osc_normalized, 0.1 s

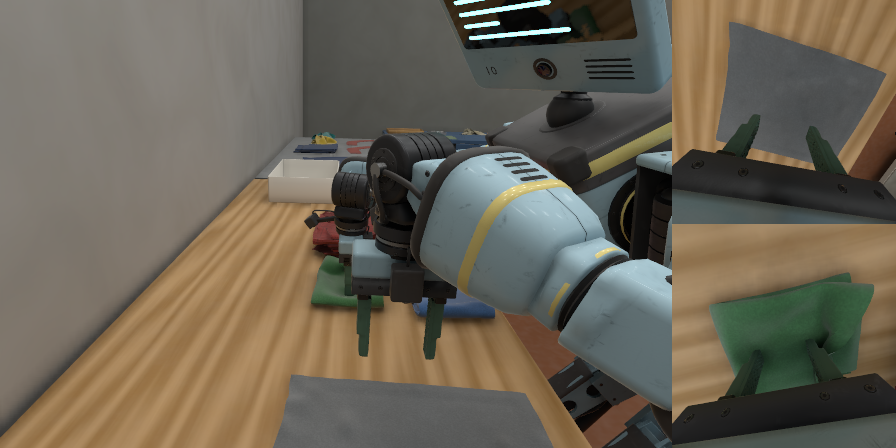R 481 -122 30, 0 -10 -100, 0 -100 10, 60. L 430 310 152, 1 -1 -100, -100 0 -1, 65. Base. Camera 493 765 441, 2 -95 -30, -100 -3 2

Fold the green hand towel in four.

[-0.001, -0.007, -0.002, 0.000, 0.000, 0.000, -0.14, 0.000, 0.000, 0.000, 0.000, 0.000, 0.000, -0.18, 0.000, 0.000, 0.000]
